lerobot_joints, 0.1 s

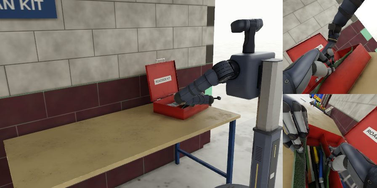R joints 58 29 -68 64 108 -50 -57, 620 -74 99, 0 27 -96, 35 90 25, 0, tips 15 39 125, 16 53 126, 7 45 63, -10 43 56, -22 42 51. L joints 52 21 -100 105 -37 -68 99, 512 -69 126, 65 -27 -71, -65 27 -71, 0, tips 17 -37 126, 17 -51 126, 6 -45 62, -10 -43 56, -22 -42 51. Torso joints 782. Base. Camera -775 1375 697, 80 -54 -25, -56 -82 -4
{"right_j1.pos": 58.1, "right_j2.pos": 28.9, "right_j3.pos": -68.2, "right_j4.pos": 63.5, "right_j5.pos": 108.2, "right_j6.pos": -49.6, "right_j7.pos": -56.6, "right_grip.pos": 0, "right_thumb_x.pos": 15.1, "right_thumb_y.pos": 39.0, "right_thumb_z.pos": 125.3, "right_index_x.pos": 16.3, "right_index_y.pos": 52.8, "right_index_z.pos": 126.0, "right_middle_x.pos": 6.6, "right_middle_y.pos": 45.2, "right_middle_z.pos": 62.6, "right_ring_x.pos": -10.4, "right_ring_y.pos": 42.9, "right_ring_z.pos": 55.8, "right_little_x.pos": -21.9, "right_little_y.pos": 41.8, "right_little_z.pos": 51.0, "left_j1.pos": 52.0, "left_j2.pos": 21.4, "left_j3.pos": -100.4, "left_j4.pos": 105.2, "left_j5.pos": -37.3, "left_j6.pos": -68.0, "left_j7.pos": 99.1, "left_grip.pos": 0, "left_thumb_x.pos": 16.9, "left_thumb_y.pos": -37.3, "left_thumb_z.pos": 125.6, "left_index_x.pos": 16.6, "left_index_y.pos": -51.4, "left_index_z.pos": 125.6, "left_middle_x.pos": 6.5, "left_middle_y.pos": -45.3, "left_middle_z.pos": 62.5, "left_ring_x.pos": -9.9, "left_ring_y.pos": -42.7, "left_ring_z.pos": 56.0, "left_little_x.pos": -22.0, "left_little_y.pos": -41.7, "left_little_z.pos": 50.9, "t1.pos": 781.8, "forward.pos": 0.0, "left.pos": 0.0, "turn_left.pos": 0.0}

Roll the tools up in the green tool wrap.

{"right_j1.pos": 58.3, "right_j2.pos": 28.8, "right_j3.pos": -68.5, "right_j4.pos": 63.4, "right_j5.pos": 108.5, "right_j6.pos": -51.4, "right_j7.pos": -56.2, "right_grip.pos": 0, "right_thumb_x.pos": 16.7, "right_thumb_y.pos": 60.3, "right_thumb_z.pos": 116.9, "right_index_x.pos": 20.3, "right_index_y.pos": 32.7, "right_index_z.pos": 117.5, "right_middle_x.pos": 6.6, "right_middle_y.pos": 44.9, "right_middle_z.pos": 63.2, "right_ring_x.pos": -10.6, "right_ring_y.pos": 43.2, "right_ring_z.pos": 55.6, "right_little_x.pos": -21.2, "right_little_y.pos": 41.0, "right_little_z.pos": 51.3, "left_j1.pos": 52.0, "left_j2.pos": 21.4, "left_j3.pos": -100.4, "left_j4.pos": 105.2, "left_j5.pos": -37.3, "left_j6.pos": -68.0, "left_j7.pos": 99.1, "left_grip.pos": 0, "left_thumb_x.pos": 17.0, "left_thumb_y.pos": -60.8, "left_thumb_z.pos": 115.9, "left_index_x.pos": 21.1, "left_index_y.pos": -29.0, "left_index_z.pos": 115.5, "left_middle_x.pos": 6.5, "left_middle_y.pos": -45.0, "left_middle_z.pos": 63.1, "left_ring_x.pos": -10.0, "left_ring_y.pos": -42.6, "left_ring_z.pos": 56.2, "left_little_x.pos": -21.6, "left_little_y.pos": -41.7, "left_little_z.pos": 50.9, "t1.pos": 781.8, "forward.pos": 0.0, "left.pos": 0.0, "turn_left.pos": 0.0}
